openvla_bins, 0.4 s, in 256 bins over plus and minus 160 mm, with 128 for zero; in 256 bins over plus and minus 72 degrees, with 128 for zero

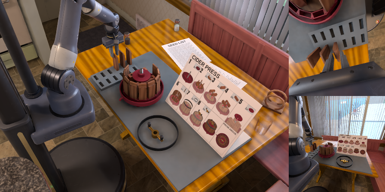R -171 -241 1548, 0 68 73, -82 42 -39, 22. Base. Camera 1862, 0 -68 -73

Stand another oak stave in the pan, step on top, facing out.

128 131 132 128 128 128 50 128 128 128
